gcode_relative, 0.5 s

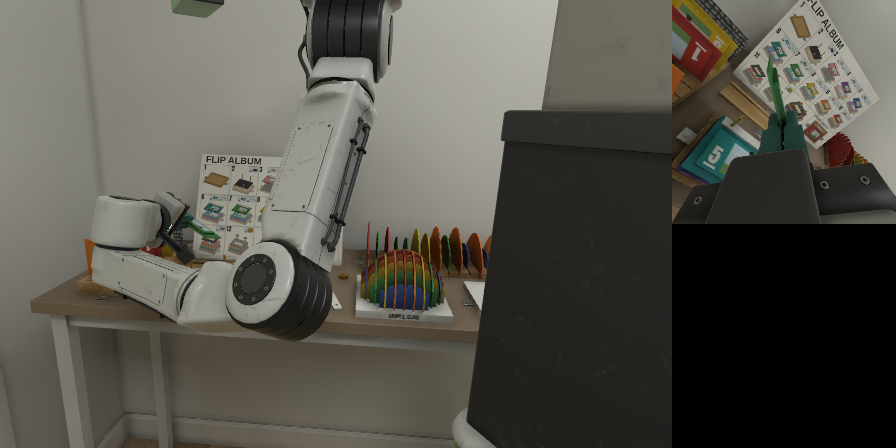R 663 188 153, 81 -53 -23, -12 -55 83, 7. Base. Camera -217 330 372, 84 -49 -25, -49 -87 4

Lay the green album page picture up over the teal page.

G91 G1 X-18.2 Y-9.3 Z-61.1 A-25.0 B11.2 C2.5 S0.1
